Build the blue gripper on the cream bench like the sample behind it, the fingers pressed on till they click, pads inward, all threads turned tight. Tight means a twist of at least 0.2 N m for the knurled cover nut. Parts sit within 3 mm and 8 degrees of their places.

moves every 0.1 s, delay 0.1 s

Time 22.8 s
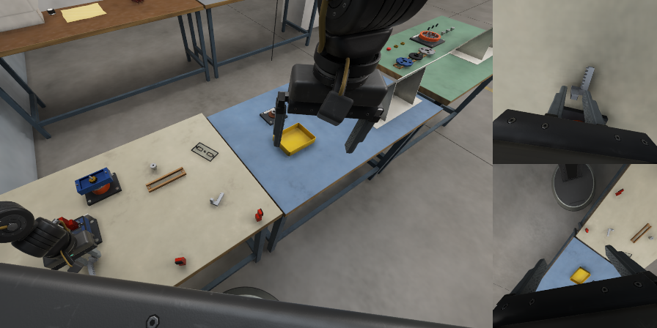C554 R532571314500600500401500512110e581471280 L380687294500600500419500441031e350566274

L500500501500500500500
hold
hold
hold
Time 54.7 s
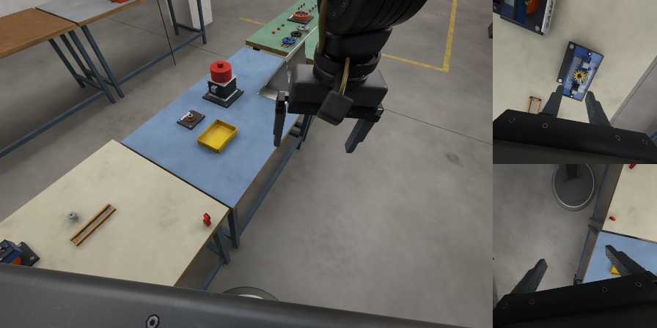C554 R532571314500600500401500512110e581471280 L321661297500600501405499530042e345549258

L533509543500462499500
L534512544500460499500
L535513544499459500500
L534514543499460500500
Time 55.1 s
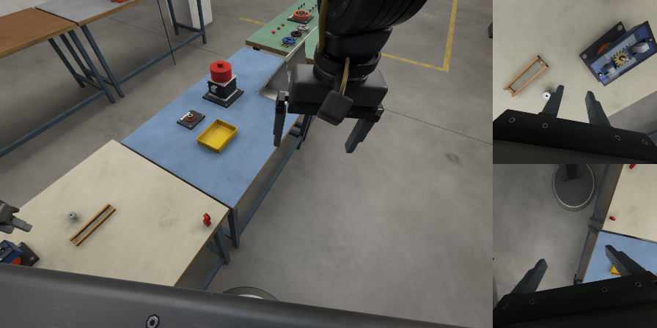C554 R532571314500600500401500512110e581471280 L333665312500600500402500482042e347556264

L532516541500462500500e511525534
L528519536500467500500
L520522527500476500500
L512526514500486500500
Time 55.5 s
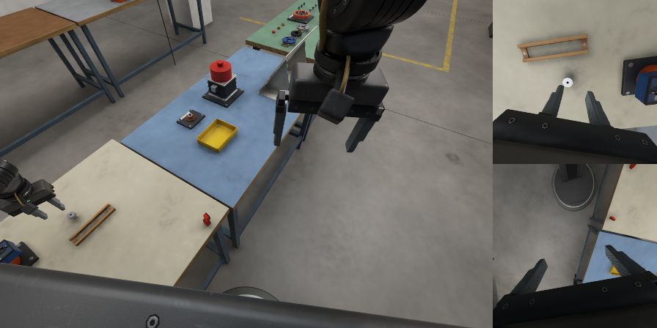C554 R532571314500600500401500512110e581471279 L346673329500600499425500434042e352568279

L505521506501494500500
L501515501501498500500
L500510499
L500507500
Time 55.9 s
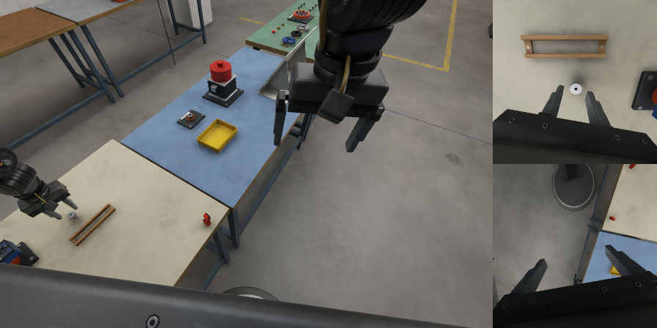C554 R532571314500600500401500512110e582471280 L347680330500600500429500430042e355573283

L501504501
L500503500
hold
L500500499
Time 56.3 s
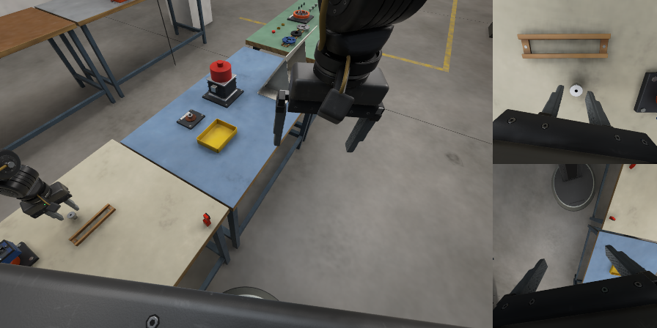C554 R532571314500600500401500512110e581471280 L347682330500600500429500430042e355574283

hold
hold
hold
L499504500
L498509499
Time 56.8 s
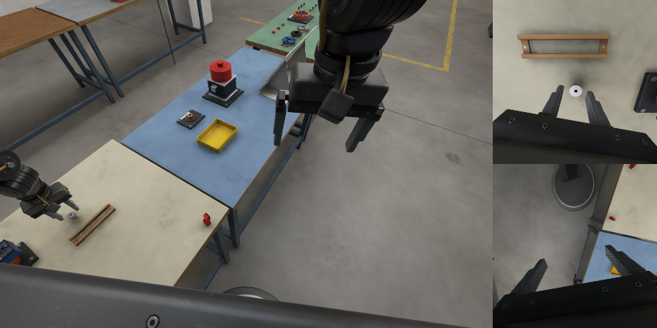C554 R532571314500600500401500512110e581471280 L347682330500600500429500430042e355574283

L498511499
L499508500
L500505500
hold
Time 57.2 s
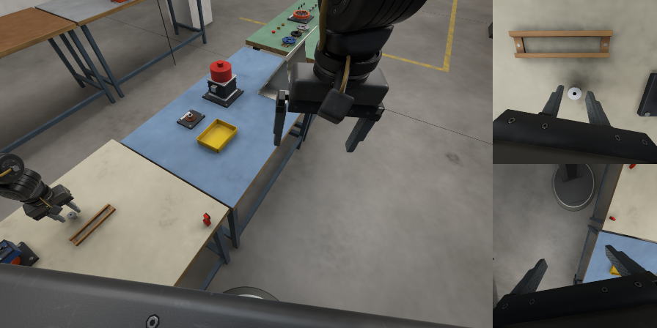C554 R532571314500600500401500512110e582471280 L346686330500600500429500430042e356576284

hold
L500499500500500501460
L500499500500500501460
L500500500500500500460
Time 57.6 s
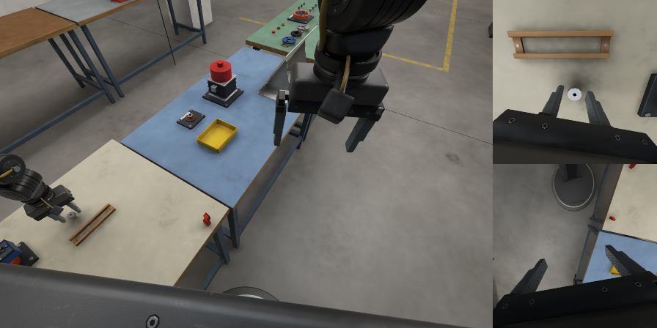C554 R532571314500600500401500512110e581471280 L346686330500600500429500430029e356577284

L500500500500500500471
hold
hold
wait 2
L500487498
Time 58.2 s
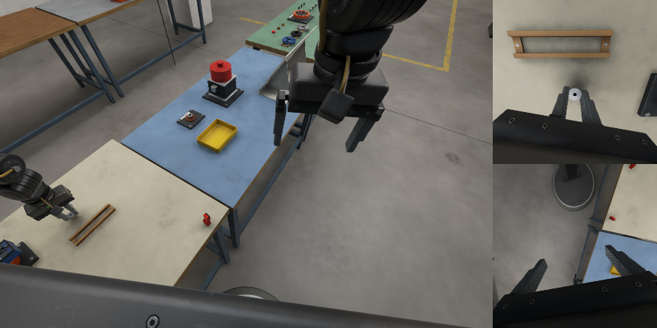C554 R532571314500600500401500512110e581471280 L346686330500600500429500430022e356577284

L497475495500499499500
L490467487500496499500
L484467478500494500500
L477468469500491500500
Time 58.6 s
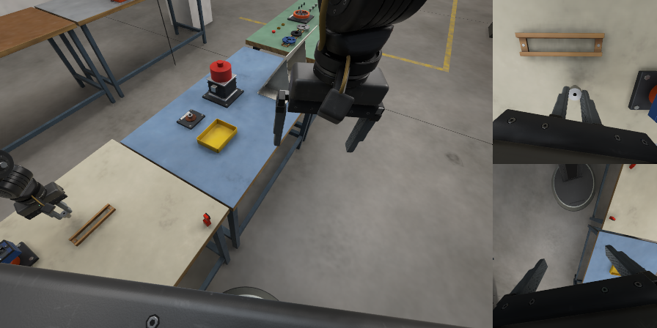C554 R532571314500600500401500512110e581471280 L344676327500600500431500427022e351568276

L473471464500490500500
L470472460500489500500
L470473460500489500500
L470472460499489499500
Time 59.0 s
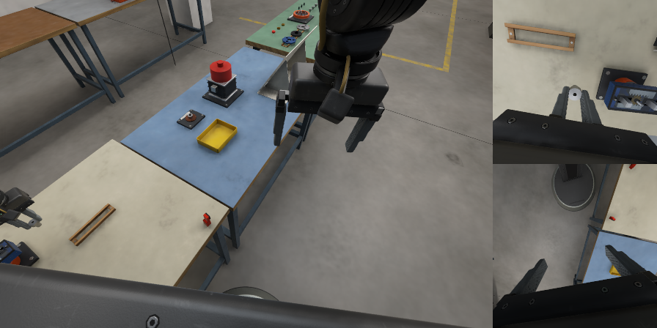C554 R532571314500600500401500512110e582471280 L333664312499600500442500418022e347555263

L471473460500489499500
L470476460500489500500
L472481463500489500500
L478495472500492500500
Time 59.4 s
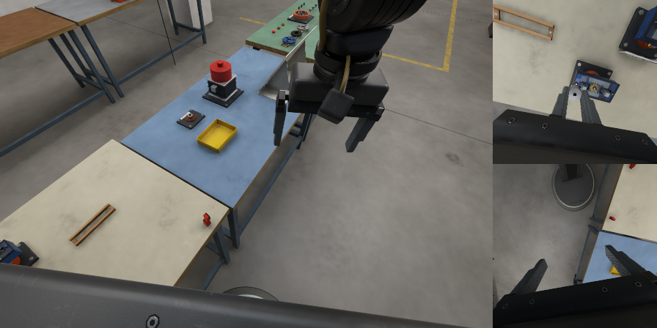C554 R532571314500600500401500512110e581471280 L320654296500600500456500410022e345544253

L485508480500495500500
L493514490499497500500
L498512497
L500509500500500501500
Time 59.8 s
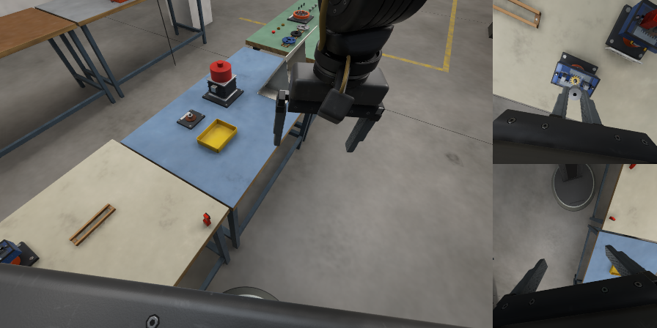C554 R532571314500600500401500512110e582471280 L315656289501600500463500407022e345545253

L500507500
L501505500
L501503500
L500501500
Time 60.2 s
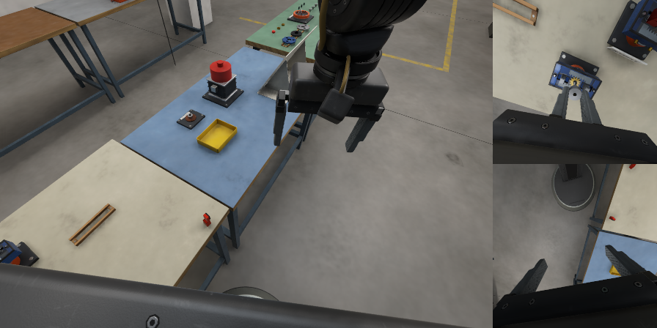C554 R532571314500600500401500512110e581471280 L315659289500600500462500407022e345546254

hold
hold
hold
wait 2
L500503500
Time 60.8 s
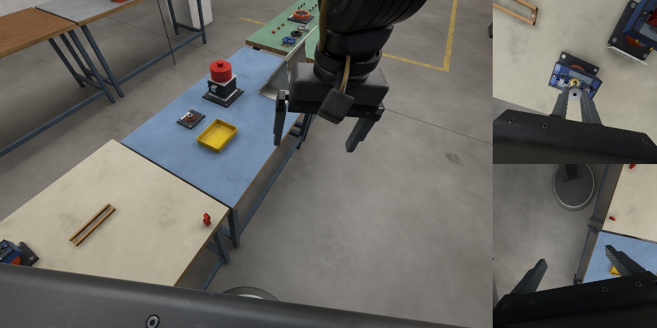C554 R532571314500600500401500512110e581471280 L315660289500600500462500407022e345546254

L500506499
L500507499
L500507499
L501508500
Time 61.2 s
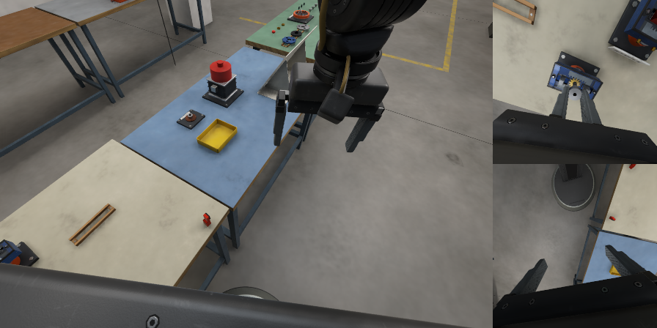C554 R532571314500600500401500512110e581471280 L315662288500600500462500407022e345547255

L501508500
hold
hold
hold
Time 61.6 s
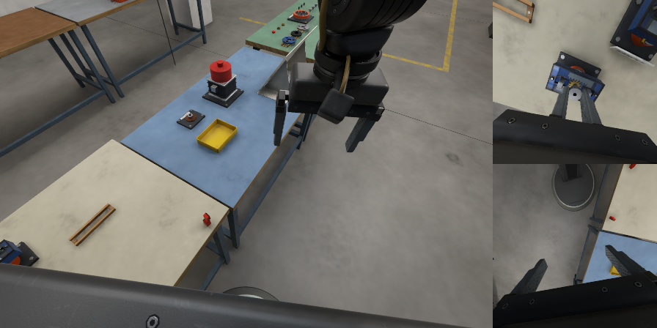C554 R532571314500600500401500512110e581471280 L315664288500600500462500407022e345549256

L500501499500517500500
L500501499500536500500
L500501499500551500500
L500501500500558500500
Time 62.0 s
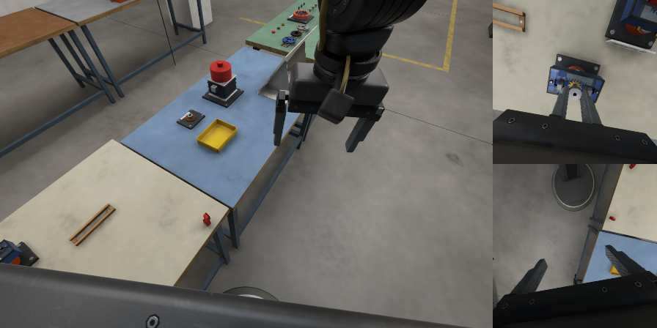C554 R532571314500600500401500512110e581471280 L315664288500600500435500424022e345549256

L500501500499561500500
L500501500499562500500
L500501500500563500500
L500501500500564500500
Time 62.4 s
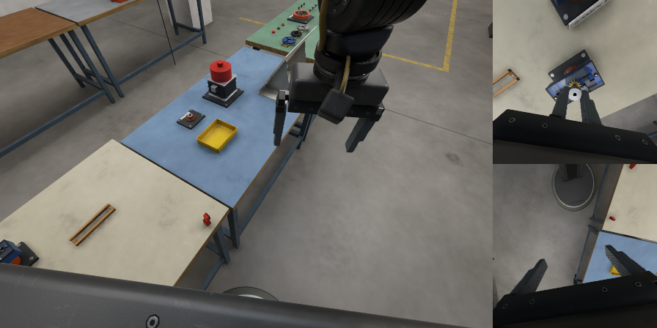C554 R532571314500600500401500512110e581471280 L315664289500600500401500489022e345549257

L500501500500563500500
L500501500500562500500
L500501500500563500500
L500501500500563500500
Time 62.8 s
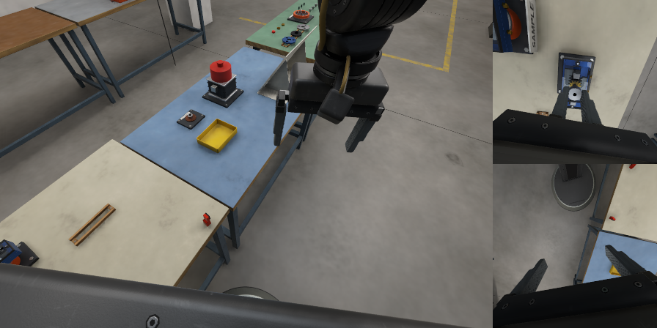C554 R532571314500600500401500512110e581471280 L315664289500600500429500570022e345548258

L500501500500563500500
L500501500500563500500e499503499
L500501500500562500500
L500501500500563500500
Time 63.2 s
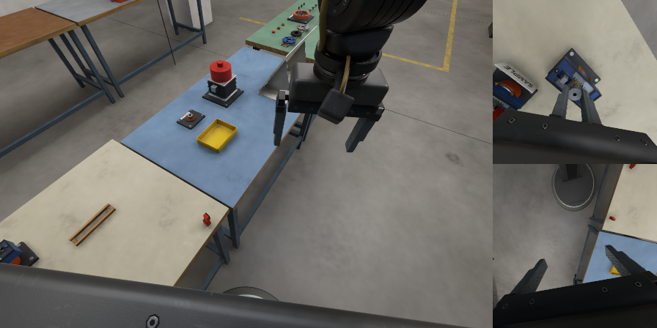C554 R532571314500600500401500512110e581471280 L314665288500600500521500598022e345549258

L500501500500563500500
L500501500500562501500
L500501500500562500500
L501501500500563500500
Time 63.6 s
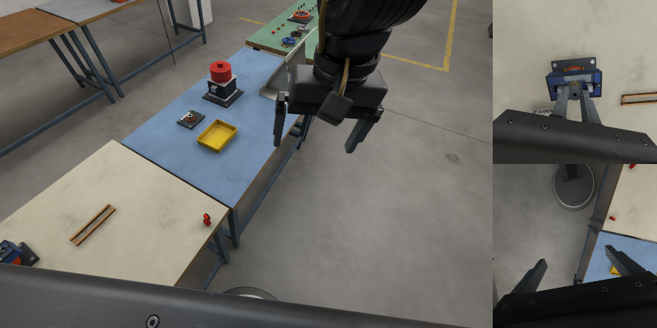C554 R532571314500600500401500512110e581471280 L314665289500600500584500555022e346548258

L501501500500562500500
L501501500500563500500
L501501500500562500500
L501501500500562500500
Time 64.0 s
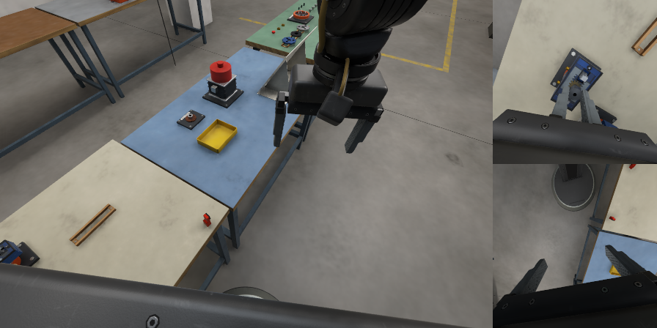C554 R532571314500600500401500512110e581471280 L315665289500600500595500470022e346548259

L501501500500555500500
L501501500500546500500
L500501500500528500500
hold
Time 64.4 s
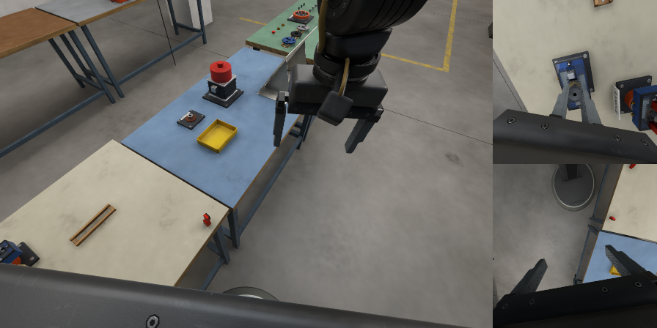C554 R532571314500600500401500512110e581471280 L315665289500600500547500412022e346547260

hold
L501501500500500500500
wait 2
L501501500500500500510
L500501500500500500509
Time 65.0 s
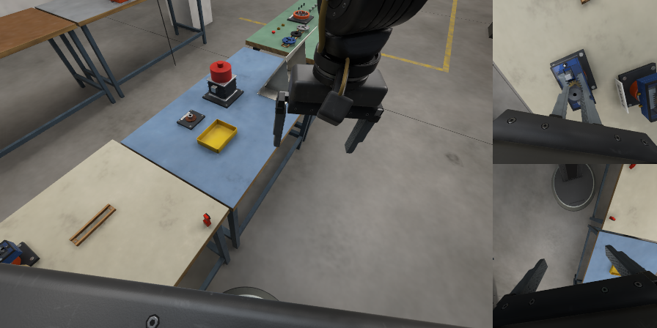C554 R532571314500600500401500512110e581471280 L315665289500600500538500407022e346547260

hold
L500500500
L500499500500490500500
L500499500500474500500
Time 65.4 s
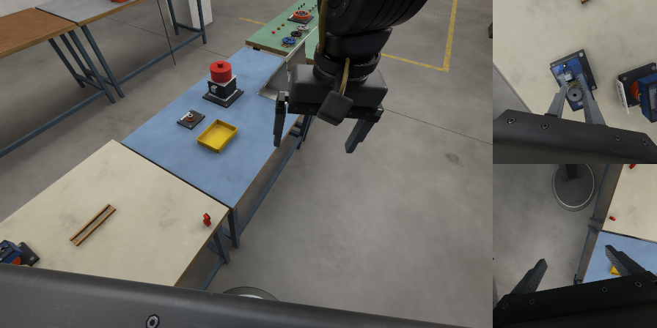C554 R532571314500600500401500512110e581471280 L315665289500600500538500407031e346547260

L500499500500457500500
L501500500500446500500
L500500500500440500500
L500500500500438500500
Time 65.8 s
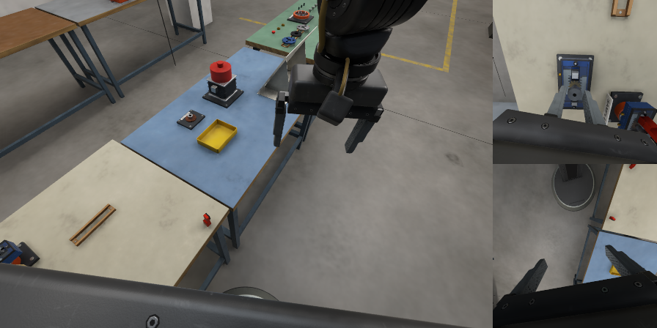C554 R532571314500600500401500512110e581471280 L315665288500600500579500439031e346547260

L500499499500438500500
L500499500500438500500
L500499500500437500500
L500500500500437500500
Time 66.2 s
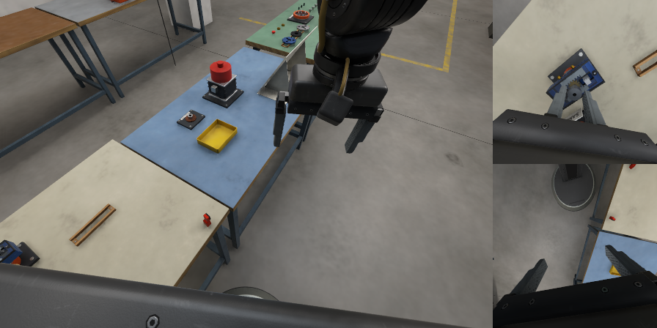C554 R532571314500600500401500512110e581471280 L315665289500600500594500534031e346548259

L500500500500438500500
L500500500500438500500
L500500500500438500500
L500500499499437500500
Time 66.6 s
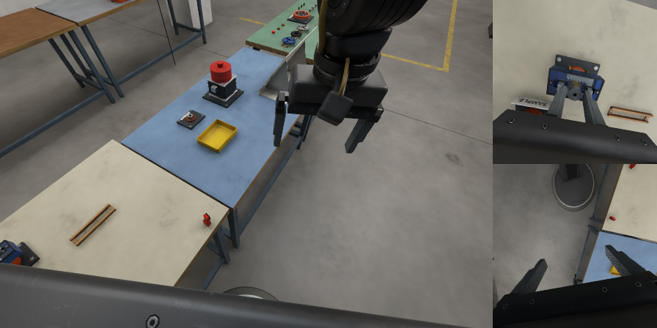C554 R532571314500600500401500512110e581471280 L315665289500600500544499590031e346548259

L500499500500438500500
L501499500500438500500
L501499500500438500500
L500500499499438500500e499504497
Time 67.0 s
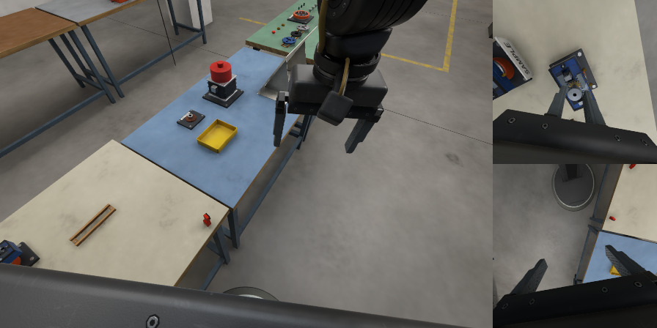C554 R532571314500600500401500512110e581471280 L315665289500600500448500585031e346548258

L500500500500438500500
L500500500500438500500
L500499499500438500500
L501500500500437500500
